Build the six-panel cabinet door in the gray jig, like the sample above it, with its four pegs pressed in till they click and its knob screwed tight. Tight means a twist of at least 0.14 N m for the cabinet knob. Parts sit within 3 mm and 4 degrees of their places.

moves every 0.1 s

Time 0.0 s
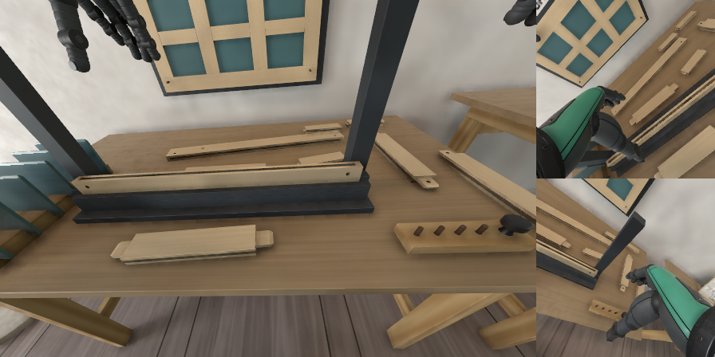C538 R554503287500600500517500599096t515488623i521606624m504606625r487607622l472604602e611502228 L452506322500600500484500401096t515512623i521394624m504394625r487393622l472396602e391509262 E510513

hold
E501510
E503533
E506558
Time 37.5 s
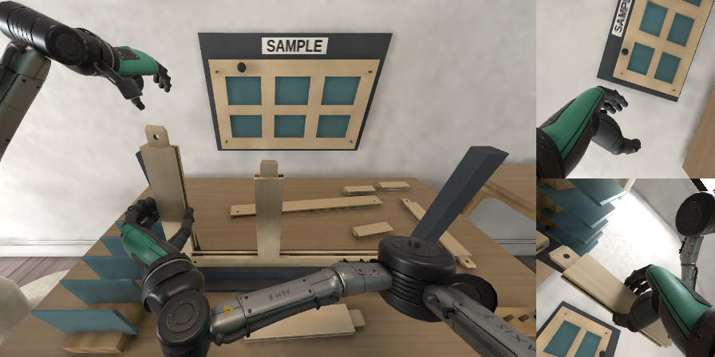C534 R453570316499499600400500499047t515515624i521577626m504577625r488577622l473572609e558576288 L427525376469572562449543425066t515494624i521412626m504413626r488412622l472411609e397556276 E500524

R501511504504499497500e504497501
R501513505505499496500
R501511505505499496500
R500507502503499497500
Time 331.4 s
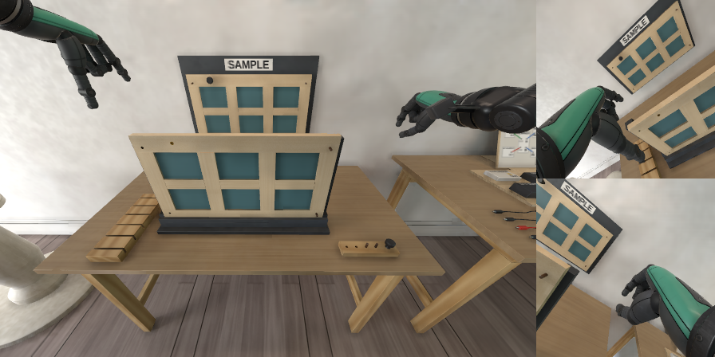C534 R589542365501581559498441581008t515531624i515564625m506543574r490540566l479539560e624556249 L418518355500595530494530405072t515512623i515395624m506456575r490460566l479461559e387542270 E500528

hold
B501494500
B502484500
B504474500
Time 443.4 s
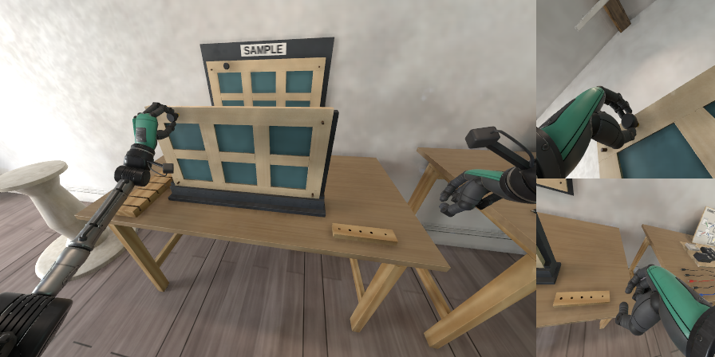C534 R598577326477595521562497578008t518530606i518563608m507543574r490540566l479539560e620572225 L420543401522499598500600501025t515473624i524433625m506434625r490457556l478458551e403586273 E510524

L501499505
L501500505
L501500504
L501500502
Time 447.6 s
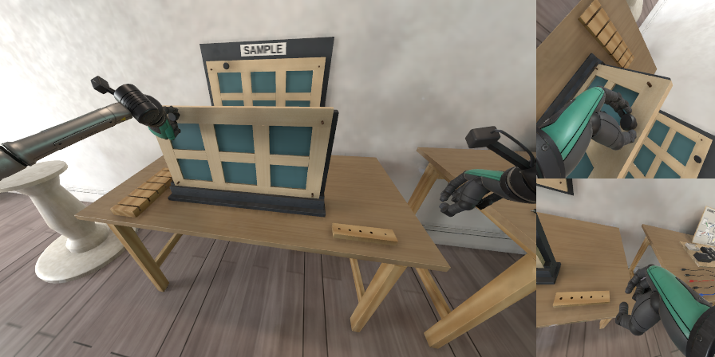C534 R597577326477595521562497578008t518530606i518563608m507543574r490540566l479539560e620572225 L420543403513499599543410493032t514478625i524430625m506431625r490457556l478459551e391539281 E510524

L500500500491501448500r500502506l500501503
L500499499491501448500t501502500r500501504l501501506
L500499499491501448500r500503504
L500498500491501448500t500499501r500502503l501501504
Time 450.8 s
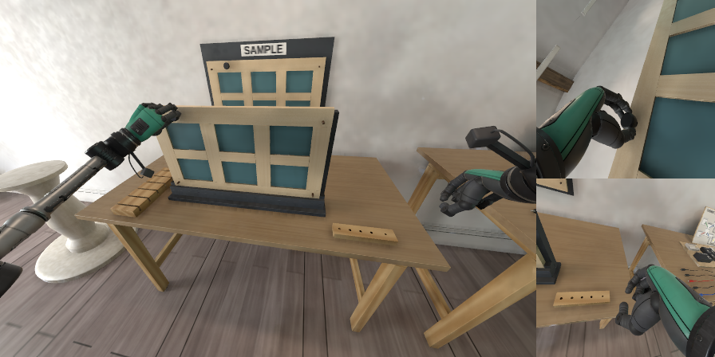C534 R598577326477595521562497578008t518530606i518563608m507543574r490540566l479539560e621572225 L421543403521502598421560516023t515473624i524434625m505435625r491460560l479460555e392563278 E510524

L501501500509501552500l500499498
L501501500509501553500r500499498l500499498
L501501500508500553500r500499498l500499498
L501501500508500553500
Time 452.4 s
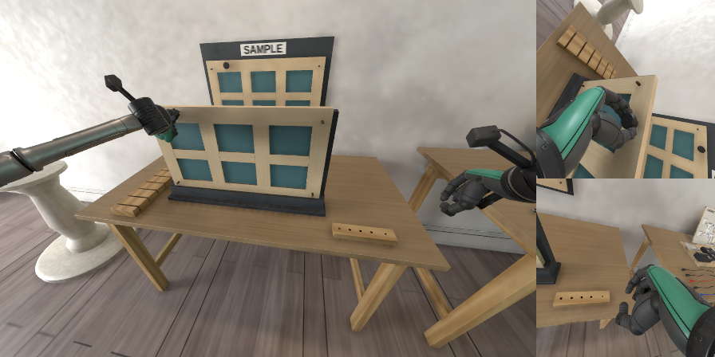C534 R597577326477595521562497578008t518530606i518563608m507543574r490540566l479539560e620572225 L421543403516498599577437487023t516473624i524434625m506436625r490457555l478458550e391539281 E510524

hold
L500500499500500500500
L500500499
hold
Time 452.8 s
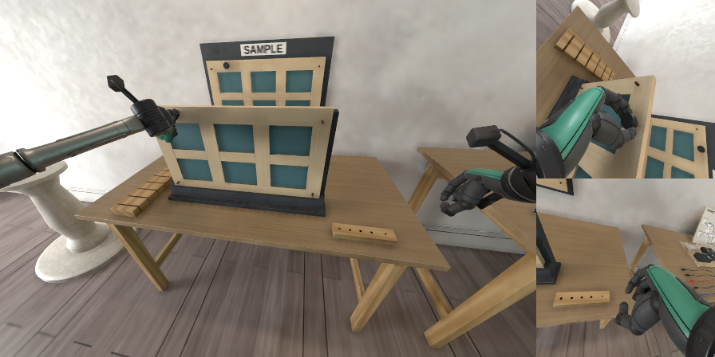C534 R597577326477595521562497578008t518530606i518563608m507543574r490540566l479539560e620572225 L421543403515498599578438487023t516473624i524434625m506436625r490457555l478458550e391539282 E510524

hold
L499499500500500498500t502474491i498513496m499511495
L499499500500500495500t500491498i499505499m500504499
L499499499499500491500t500501500i500499500m500499500
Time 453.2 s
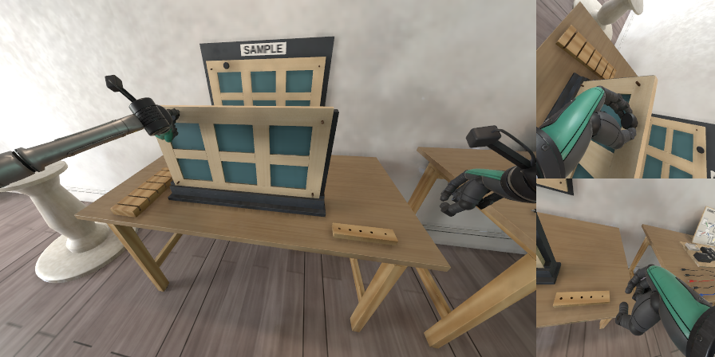C534 R597577326477595521562497578008t518530606i518563608m507543574r490540566l479539560e620572225 L421543403515498599574434487025t515474624i524434626m506435625r490457555l478458550e391539282 E510524

L499499499498500486500t501501500i500499500
L499499500495500471500t502501500i500498500m500498500
L499500500492500456500t502501500i500498500m500498500e497496496
L500499499491501450500t501504500i500494500m500495500r500501501l500501501
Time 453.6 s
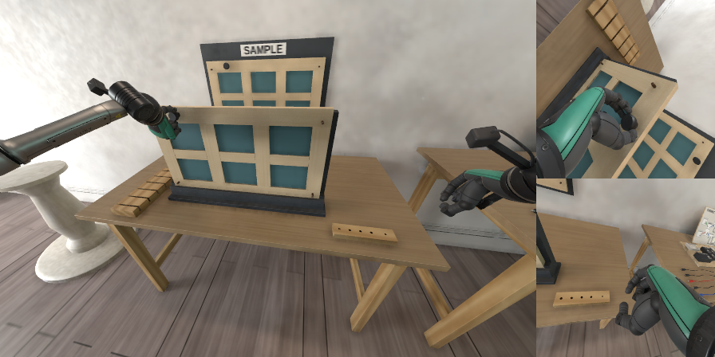C534 R597577326477595521562497578008t518530606i518563608m507543574r490540566l479539560e620572225 L421543403514499599534406494030t516477625i524431626m506432625r490457555l478458551e391539281 E510524

L500498499490501449500t500507500i500493500m500492500r500501502l501503503
L500500500490501448500t499505500r500501505l500501504
L500500500491501448500r500501504l501502504
L500499500491501449500r500501506l501501505
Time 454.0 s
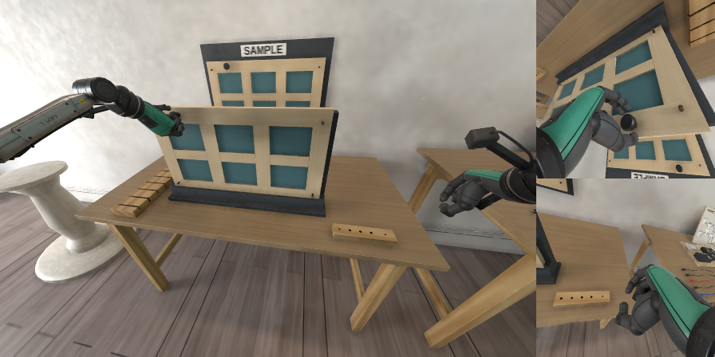C534 R598577326477595521562497578008t518530606i518563608m507543574r490540566l479539560e620572225 L421544403515503599458410509043t515483625i524425626m506425625r490459560l478461555e389541279 E510524

L500498500491501449500t500499500
L500499500491501448500r500501505l500500504
L500500500492501448500r500500502l500500502
L500500500492501449500r500500502
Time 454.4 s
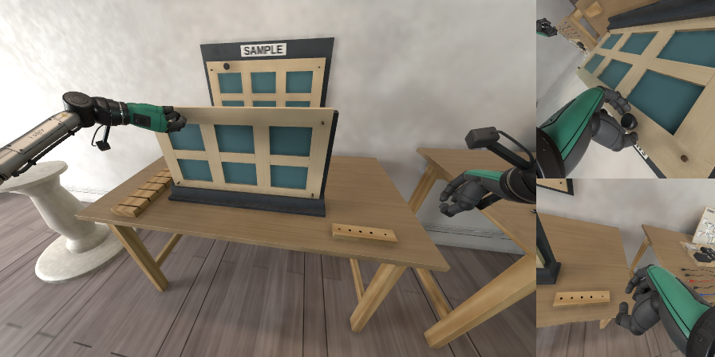C534 R598577326477595521562497578008t518530606i518563608m507543574r490540566l479539560e620572225 L421543403518504598408467518042t515482625i524425626m506425625r490459565l478461559e390547280 E510524

L499500500491501449500
L499500500491500448500
L500500500492500448500e502525497
L500501500492500448500
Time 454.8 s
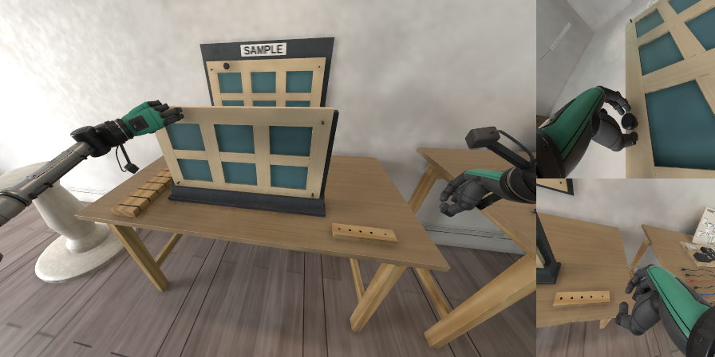C534 R598577326477595521562497578008t518530606i518563608m507543574r490540566l479539560e620572225 L421543403521503598412543518042t515482625i524425626m506425625r490459566l478461560e390557279 E510524

L500501501492500449500
L500501501491500449500
L501501500491500448500
L501501499491500448500
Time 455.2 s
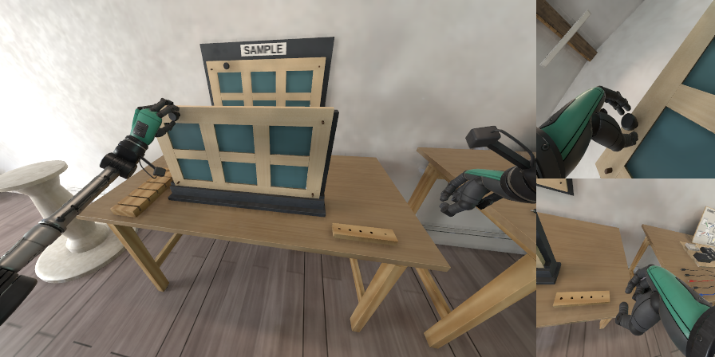C534 R598577326477595521562497578008t518530606i518563608m507543574r490540566l479539560e620572225 L421543403523501597468594507042t515482625i524425626m506425625r490459566l478461560e395572277 E510524

L500502500492500451500t500497500i500504500m500503500
L499502500494500464500t500495500i500506500m500505500
L500502499496499479500t500495500i500506500m500505500
L500500499499499491500t500495500i500506500m500505500
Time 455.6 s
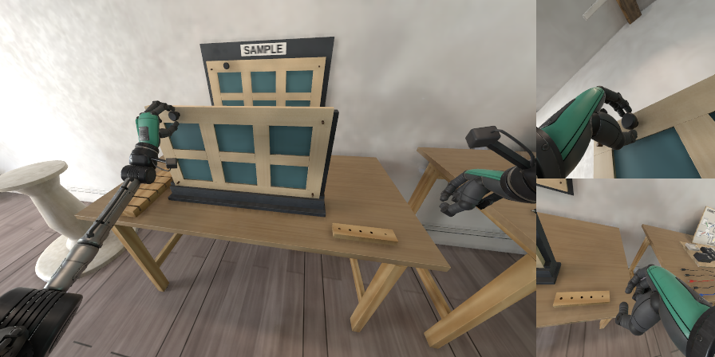C534 R597577326477595521562497578008t518530606i518563608m507543574r490540566l479539560e620572225 L420543403522499597513599498032t515477625i524431626m506430625r490459566l478461560e406587275 E510524

Lt500495500i500506500m500505500
Lt499495500i500501500m500505500
L501500500500500500500t499500500m500505500
L501500500500500501500t500498499i499503499m500501499
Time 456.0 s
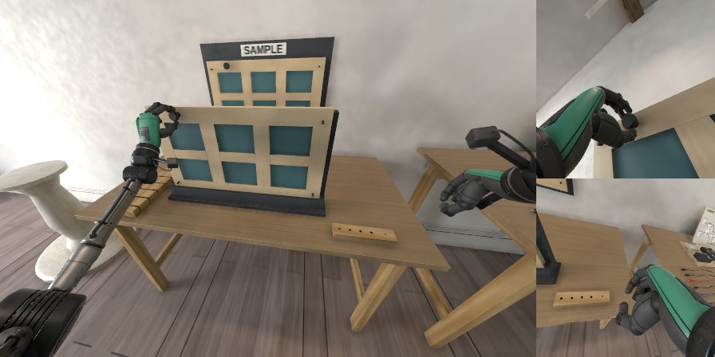C534 R597577326477595521562497578008t518530606i518563608m507543574r490540566l479539560e620572225 L420543403522498598514599499027t515476625i524432626m506434626r490459566l478461560e407588276 E510524

L501500500501500507500t501486496i498510497m500506497r500500499l501500499
L502500501503500515500t502475492i498515496m500510495r500500497l501500497
L502499501505499531500t502474492i498515496m500511496
L502499500508499545500r500500497l501500497
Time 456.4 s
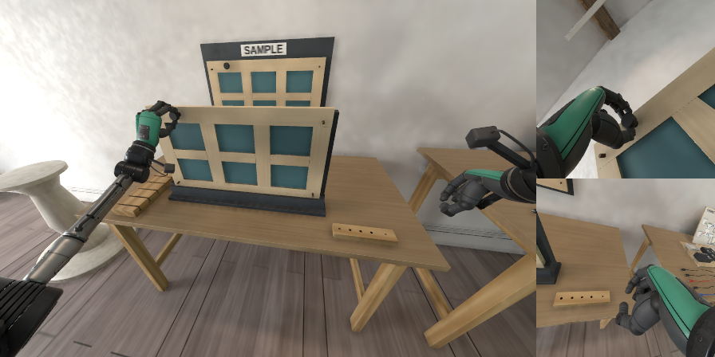C534 R598577326477595521562497578008t518530606i518563608m507543574r490540566l479539560e621572225 L421543403521499598479598505024t514473624i524434626m506435625r490460563l479461557e401581276 E510524

L501499500509500552500t504474492i498515496m500512496r500500497l501499497
L501499500509501553500t505470489i498516495m499513495
L501500500508500553500t505467487i497518494m499514494r500500497l500500498
L501501500508500553500t505466487l500500498
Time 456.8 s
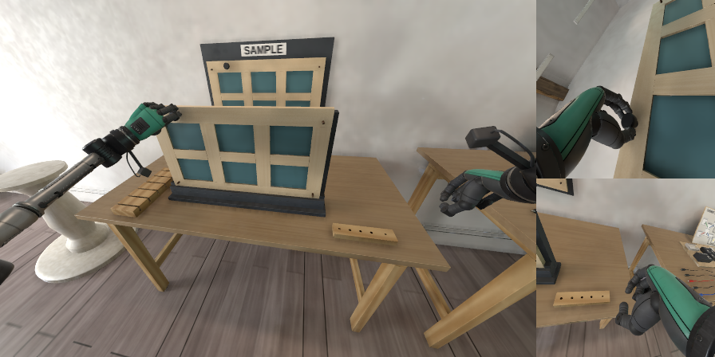C534 R598577326477595521562497578008t518530606i518563608m507543574r490540566l479539560e621572225 L421543403520502598416552516023t514473624i524434626m505436625r490460560l479461554e392562278 E510524

L501501500508500553500r500499497l500500498
L501501501508500553500r500499497l500499498
L501501501509500553500
L501501500509500552500
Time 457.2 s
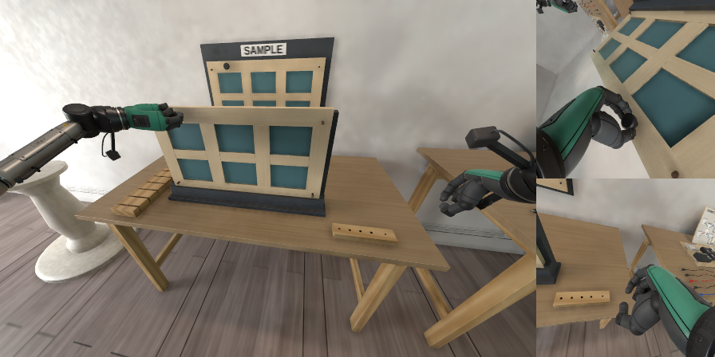C534 R598577326477595521562497578008t518530606i518563608m507543574r490540566l479539560e620572225 L421543403518503598405473518023t515473624i523434626m505436625r490459557l479460552e390549280 E510524

L500501501508500552500t505466486r500499499l500499499
L500501501508500553500
L500501501509499553500
L500501501509499553500
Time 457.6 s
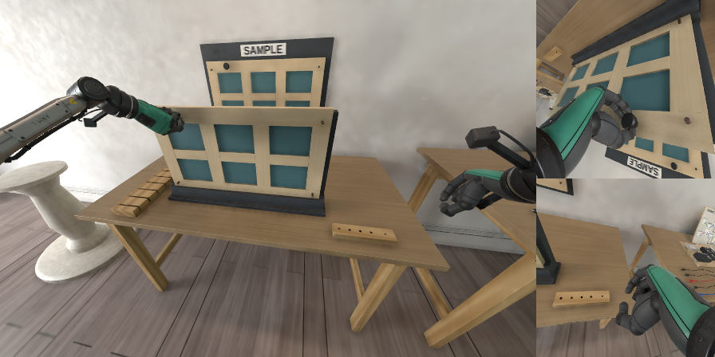C534 R597577326477595521562497578008t518530606i518563608m507543574r490540566l479539560e620572225 L421543403516502599454412509023t515473624i523434626m505436625r490458556l478459551e389541280 E510524

L500501501509499553500
L500501501508500552500
L499501501508500552500
L499501501509499553500
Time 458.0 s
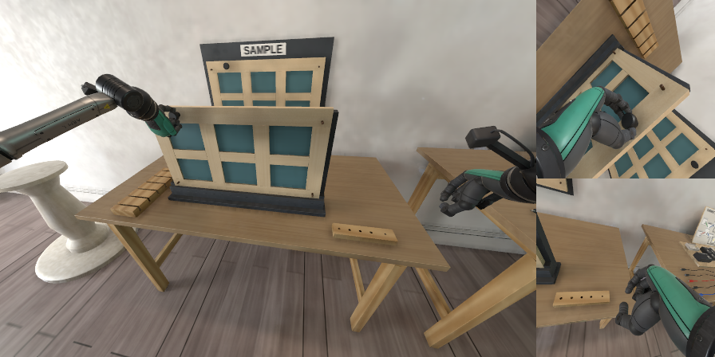C534 R597577326477595521562497578008t518530606i518563608m507543574r490540566l479539560e620572225 L421543403515501599531405496023t516473624i523434626m505436625r490458556l478459551e390538281 E510524

L499501501510499553500e504497504
L499500501509499549500t503466486i498519493r499499499
L500500500506500530500
L500500500502500510500
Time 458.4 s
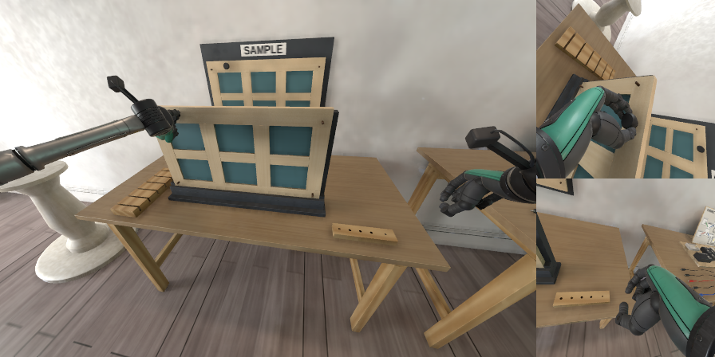C534 R597577326477595521562497578008t518530606i518563608m507543574r490540566l479539560e620572225 L421543403516498599577438486023t515473624i524434626m505436625r490457556l478459551e392538282 E510524

hold
hold
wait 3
L498499501
Lt502467487
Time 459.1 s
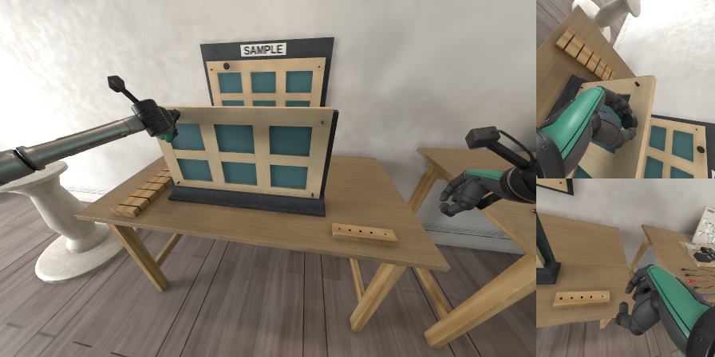C534 R597577326477595521562497578008t518530606i518563608m507543574r490540566l479539560e620572225 L421543403515498599577438487023t515473624i524434626m505436625r490457556l478459551e392538282 E510524

L499500500
hold
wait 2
L499500500500500499500t501482495i499510497m500507497
L498500500499500497500t501500500i500501500m500501500
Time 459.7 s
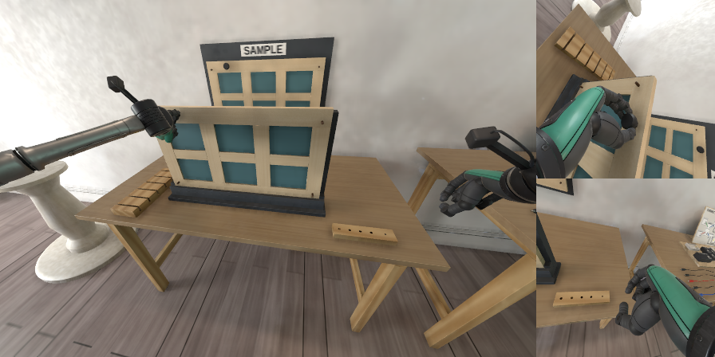C534 R597577326477595521562497578008t518530606i518563608m507543574r490540566l479539560e620572225 L421543403515498599576437487024t514474624i524434626m505436625r490457556l478459551e392538282 E510524

L499500500499500492500t500501500i500499500m500499500
L499499501498500485500t500501500i500498500m500498500
L499499501495500471500t501500500i500497500m500498500
L500500500492500457500t501501500i500497500m500497500
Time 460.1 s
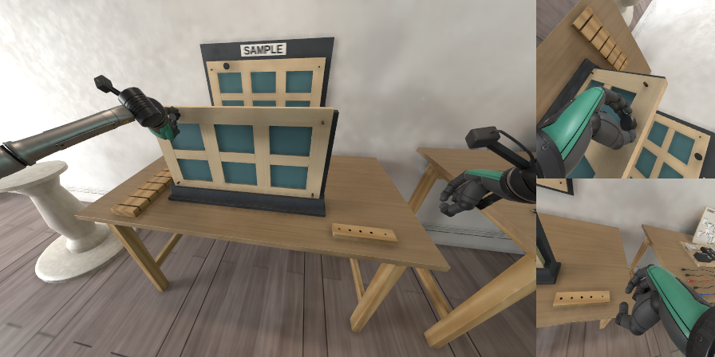C534 R597577326477595521562497578008t518530606i518563608m507543574r490540566l479539560e620572225 L420543403514499599551415491030t514477625i524431626m505433625r490457556l478459551e391538281 E510524

L500500499490500450500t501506499i500492500m500491500r500501504l500500502
L500499500490501448500t502507499m501492500l500501503
L500499500491501448500t501504500r500502507l501502506e496503495
L500499500491501448500l501501503
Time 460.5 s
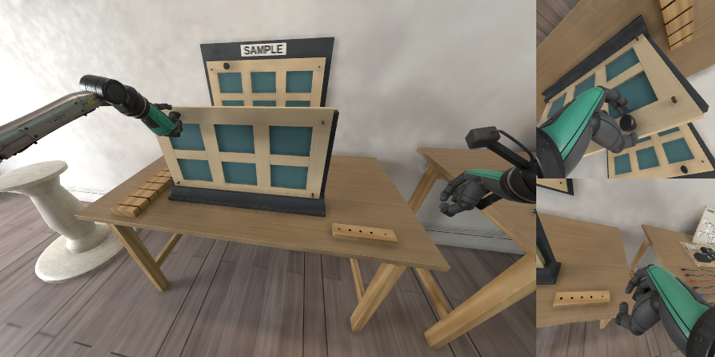C534 R598577326477595521562497578008t518530606i518563608m507543574r490540566l479539560e620572225 L420543403514502599477403506043t515483624i524424626m506425625r490459562l478460555e390539280 E510524

L500498499491501449500t500499500r500500503
L501499500492501449500i499500500r500500502l500500502
L500499500492501448500t500499500r500500502
L500500500491501448500
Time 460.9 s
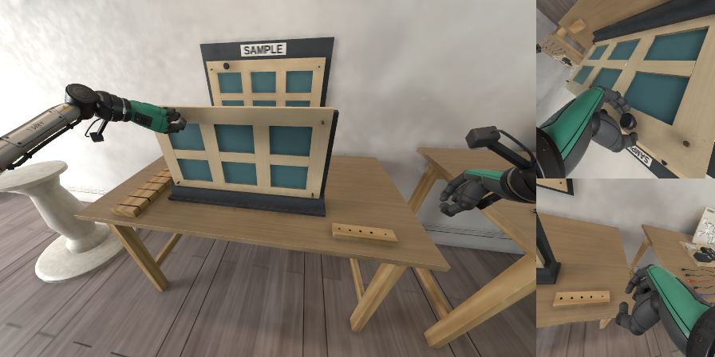C534 R598577326477595521562497578008t518530606i518563608m507543574r490540566l479539560e620572225 L420543403517504598416449517042t515482624i523424626m506425625r490459565l478460558e389544280 E510524

L500500500491501448500r500500502l500500502
L500500500492500449500
L500500500492500449500l501500501
L500500500492500448500
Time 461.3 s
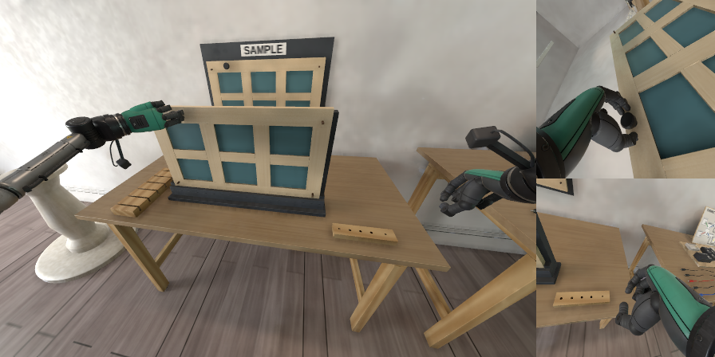C534 R598577326477595521562497578008t518530606i518563608m507543574r490540566l479539560e620572225 L421543403520504598405524518042t515482624i523424626m506425625r490459566l479461559e390554279 E510524

L500500500492500448500e504529496
L500500500492500448500
L501500500492500448500
L501501500492500448500
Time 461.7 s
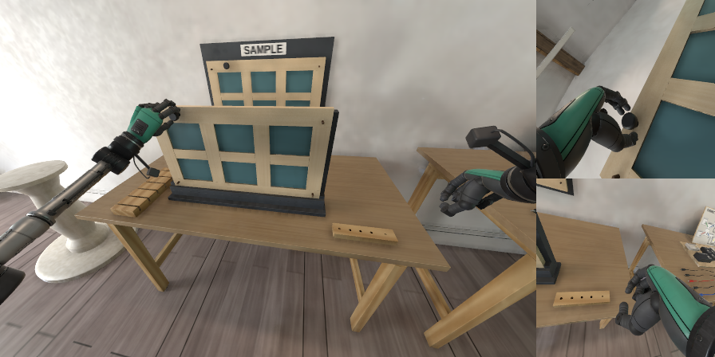C534 R598577326477595521562497578008t518530606i518563608m507543574r490540566l479539560e620572225 L421543403522502598442581512042t515482624i523424626m506425625r490459566l479460559e393567277 E510524

L501501500491500449500
L500502500492500451500t500497500i500503500m500502500
L500502500494500464500t500495500i500506500m500504500
L500502499496499479500m500504500
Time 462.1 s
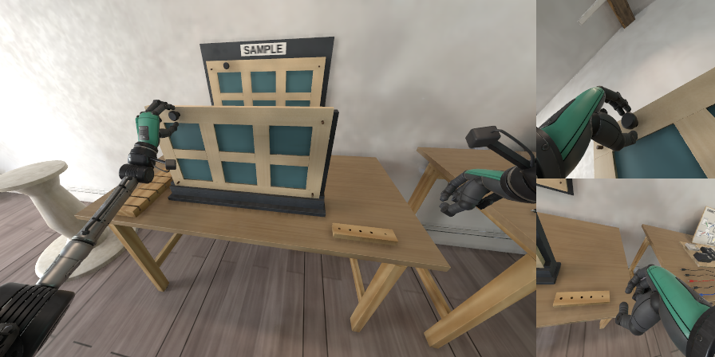C534 R597577326477595521562497578008t518530606i518563608m507543574r490540566l479539560e620572225 L420543403522499597509600499035t515479624i523428626m506428625r490459566l479460559e403584276 E510524

L500500499499499490500t500496500i500506500m500504500
Lt500496500i500506500m500504500
L500500500500500500500t500496500i500506500m500504500
Lt500496500i500501499m500504500
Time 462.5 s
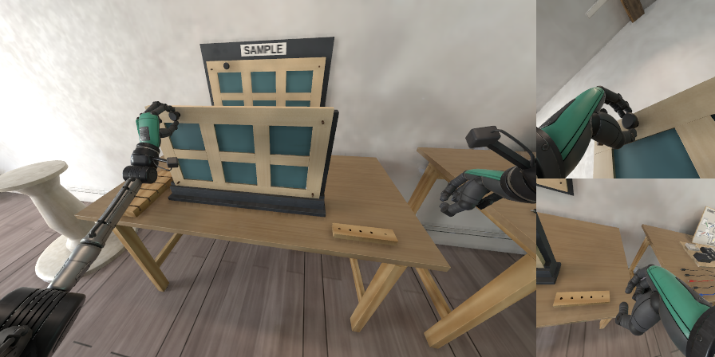C534 R597577326477595521562497578008t518530606i518563608m507543574r490540566l479539560e620572225 L420543403522498598514599498028t515475625i524432626m506433625r490459566l479460559e407587276 E510524

Lt500501500i500500499m500504500
Lm500504500
Lt500493498i499505499m500502499
L501500500t501480495i499511498m500507497r500500497l500500498
L502500500t502474492i498514496m500510495
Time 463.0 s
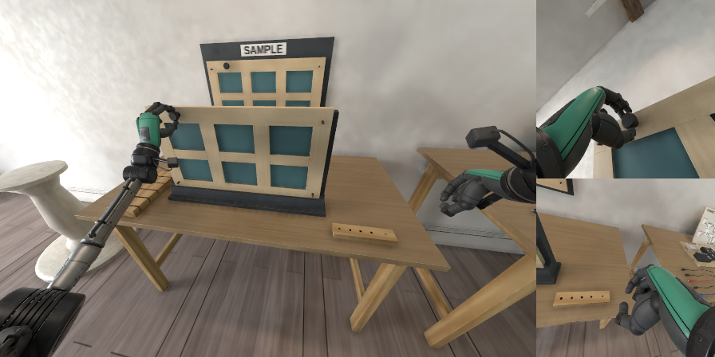C534 R598577326477595521562497578008t518530606i518563608m507543574r490540566l479539560e620572225 L420543403522499598514599498024t515473624i524433626m506435625r490459565l479460558e407587276 E510524

Lt502476493r500500497l501500497
Lt503476492i498514496m499511496r500500497
Ll501499498
Lt503472490i498516495m500512495r500500497l500500498
L501499500501500504500t504472490m500513495l500500498
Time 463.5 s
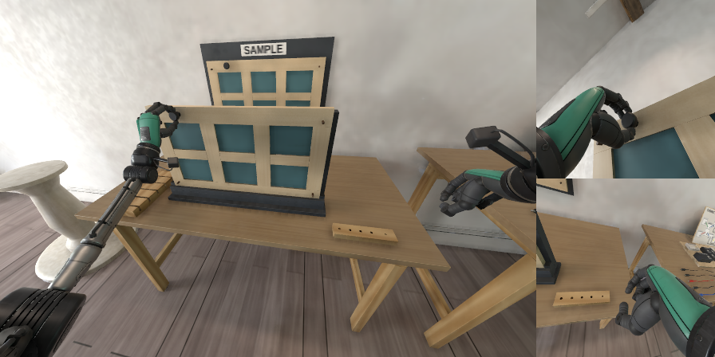C534 R598577326477595521562497578008t518530606i518563608m507543574r490540566l479539560e620572225 L421543403522499598513599499023t515472624i524433625m506435625r490460561l479460555e407587276 E510524

L501499500503500511500t504471490i498517495r500499497l500500498
L502498500505500523500t504468487i498518494m500514494l500499498
L502498500507500539500r500499497l500499498
L502498499509500549500i497518494
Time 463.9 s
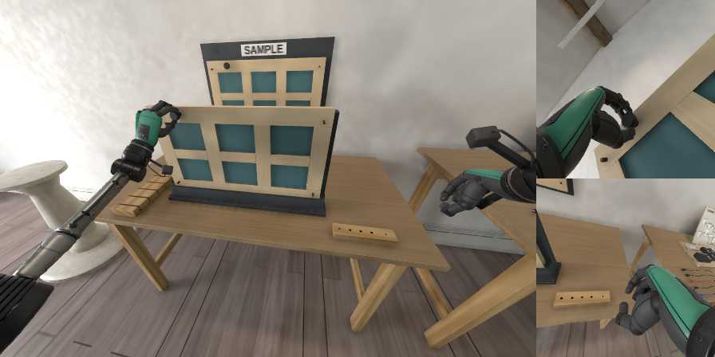C534 R598577326477595521562497578008t518530606i518563608m507543574r490540566l479539560e621572225 L421543403522499598469595507023t514472624i525434625m506435625r490459558l478459552e399578276 E510524

L501499499509500553500t505468487r500499498l500499499
L501499500509500553500
L501500500509500553500
L501501500509500553500
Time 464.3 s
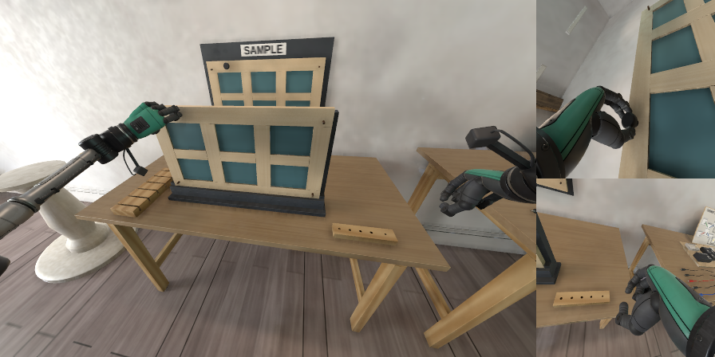C534 R598577326477595521562497578008t518530606i518563608m507543574r490540566l479539560e620572225 L421543403521502598411542518023t514472624i524433625m506435625r490458556l478458551e391560279 E510524

L501501500508500552500
L501501500508500552500
L501502500509500553500
L501502500509499553500
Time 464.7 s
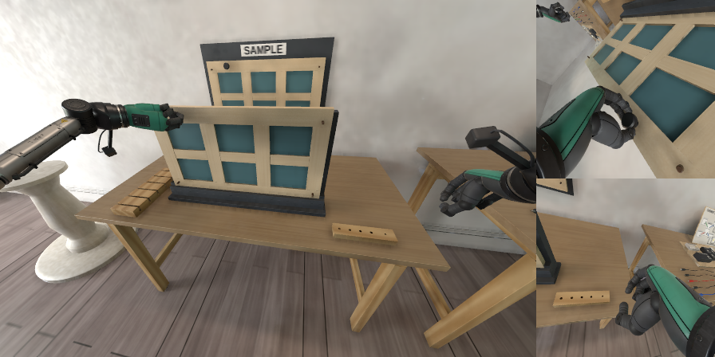C534 R597577326477595521562497578008t518530606i518563608m507543574r490540566l479539560e620572225 L421543403518503598409463518023t514472624i524434625m506435625r490458556l478458551e389548280 E510524

L501502500508499553500
L501502501508499553500
L500502501509500553500t506467487r500499499
L500502501509500553500
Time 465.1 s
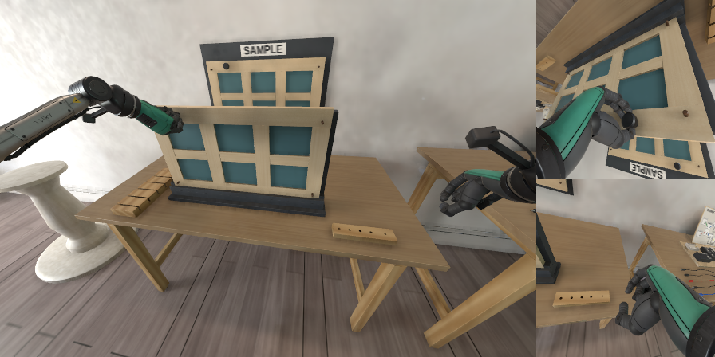C534 R597577326477595521562497578008t518530606i518563608m507543574r490540566l479539560e620572225 L421543403516501599464407507023t515473624i524434625m506435625r490457556l478458551e389540279 E510524

L499502501508499552500e503489503
L499501501508499552500
L499501501509499553500
L499501501510499553500
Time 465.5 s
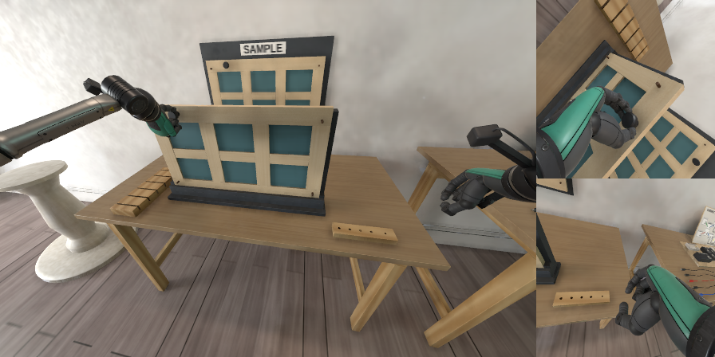C534 R597577326477595521562497578008t518530606i518563608m507543574r490540566l479539560e620572225 L421543403515499599541409493023t515473624i524433625m506436625r490457556l478458551e390537280 E510524

L498500500510499552500e504498504
L499499500507499540500
L500499500504499519500
L500499500
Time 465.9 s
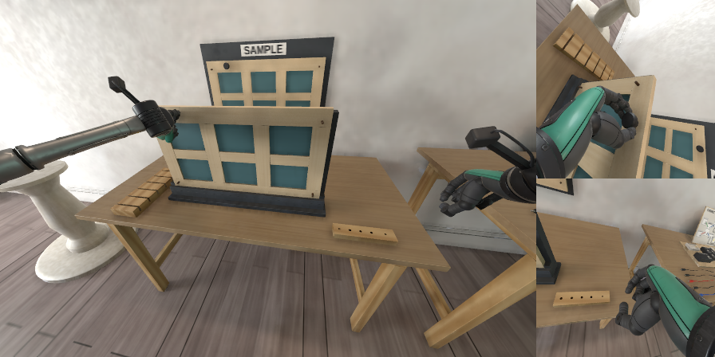C534 R598577326477595521562497578008t518530606i518563608m507543574r490540566l479539560e620572225 L421543403515497599578439486023t515473624i524433625m506436625r490457556l478458551e392537282 E510524

hold
L499499500500500500500
hold
hold
L499499500499500498500t503483495i498510497m499507497
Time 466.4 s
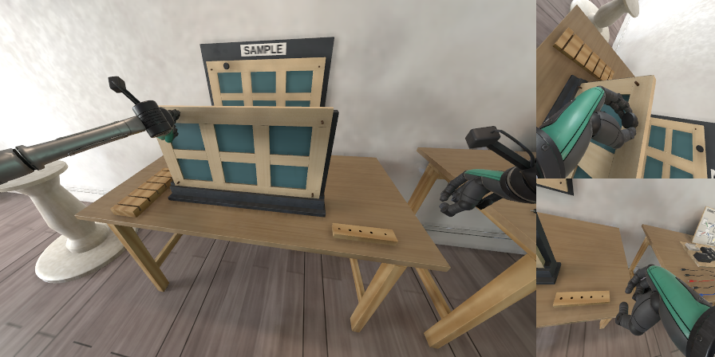C534 R597577326477595521562497578008t518530606i518563608m507543574r490540566l479539560e620572225 L421543403515497599578438486023t515473624i524433625m506436624r490457556l478458551e392537282 E510524

L498499500498500495500t500499500i500501500m500501500
L498499500498500491500t500501500i500499500m500499500
L499499500498500485500t501501500i500498500m501498500
L499499500495500471500t502501500i500497500m500498500
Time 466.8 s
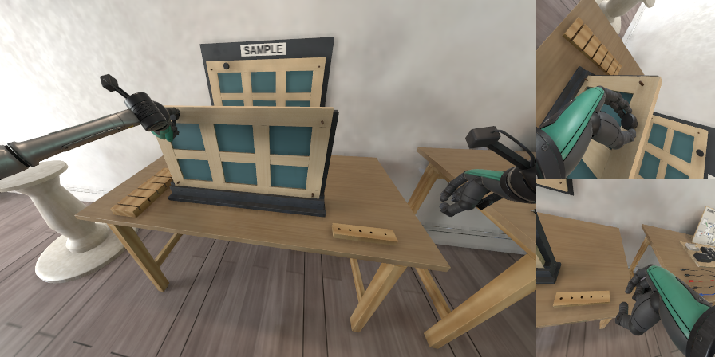C534 R597577326477595521562497578008t518530606i518563608m507543574r490540566l479539560e620572225 L421543403515498599564424489028t514476625i524432625m506433625r490457556l478458551e391537281 E510524

L500500500492500457500t502502500i500497500m500498500
L500500500491500450500t501508500i500492500m500491500r500502504l501502502
L500500500490500448500i500495500r500501504l501502503
L500499500490501448500t500504500m500494500r500502507l501502504
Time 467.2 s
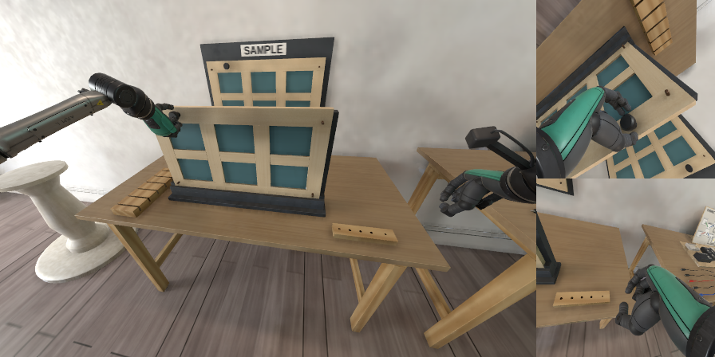C534 R598577326477595521562497578008t518530606i518563608m507543574r490540566l479539560e620572225 L421543403514502599496400503043t515483625i524425626m506425625r490458559l479460554e390538280 E510524

L501499499491501448500m500499500l500501505e496506495
L501499499492501448500t500499500r500501505
L500499500491501448500r500500502l500500503
L500500500491501448500r500500502
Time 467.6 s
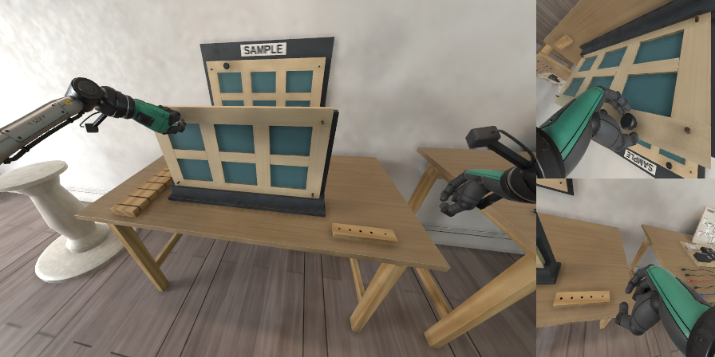C534 R597577326477595521562497578008t518530606i518563608m507543574r490540566l479539560e620572225 L421543403516505599427433515042t515482625i524425626m506425625r490460565l479461558e389541279 E510524

L500500500492500448500l500500501
L500500500492500448500l500500501
L500500500492501448500
L500500500492501448500
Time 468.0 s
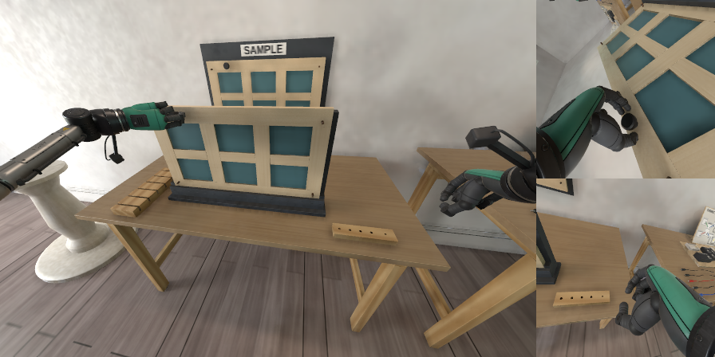C534 R598577326477595521562497578008t518530606i518563608m507543574r490540566l479539560e620572225 L421543403520504598402505519042t515482625i524425626m506425625r490460566l478461559e390550279 E510524

L499500501491500448500
L500501501491500448500
L500501500492500448500e506531495
L501501500492500448500
